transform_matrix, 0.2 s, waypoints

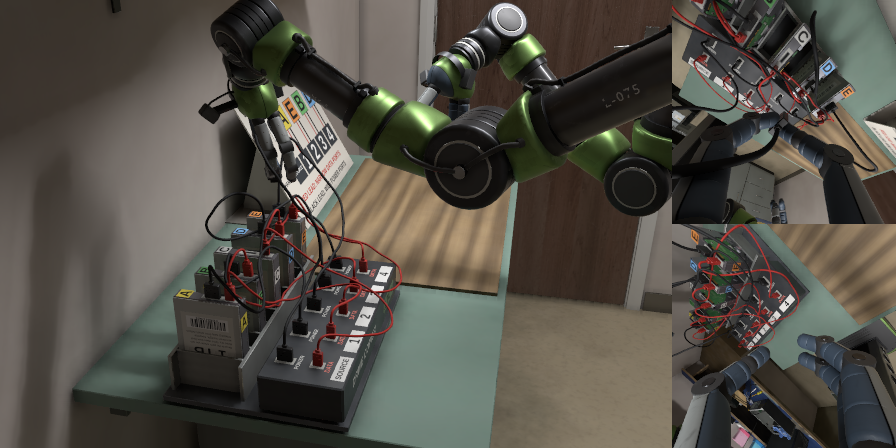R 478 -214 285, 21 42 -88, -63 -63 -45, 30, tips 0 -24 146, 12 23 147, -12 23 147. L 695 -38 295, -17 -12 -98, 61 -79 -1, 12, tips 0 1 143, 12 -13 143, -12 -42 147. Base. Camera 329 953 690, 24 -87 -43, -97 -25 -2
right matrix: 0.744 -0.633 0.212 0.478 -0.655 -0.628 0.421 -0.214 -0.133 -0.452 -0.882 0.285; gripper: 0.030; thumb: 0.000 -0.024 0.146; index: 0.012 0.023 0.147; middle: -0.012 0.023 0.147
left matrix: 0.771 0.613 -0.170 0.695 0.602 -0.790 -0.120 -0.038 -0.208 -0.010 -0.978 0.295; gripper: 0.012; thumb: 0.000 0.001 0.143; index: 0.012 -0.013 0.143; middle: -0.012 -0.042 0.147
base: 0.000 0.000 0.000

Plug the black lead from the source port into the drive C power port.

right matrix: 0.793 -0.557 0.247 0.474 -0.609 -0.722 0.327 -0.219 -0.004 -0.410 -0.912 0.300; gripper: 0.032; thumb: 0.000 -0.025 0.146; index: 0.012 0.024 0.147; middle: -0.012 0.024 0.147
left matrix: 0.776 0.606 -0.172 0.727 0.620 -0.784 0.032 -0.012 -0.116 -0.131 -0.985 0.281; gripper: 0.000; thumb: 0.000 -0.020 0.129; index: 0.012 0.016 0.126; middle: -0.012 -0.042 0.146
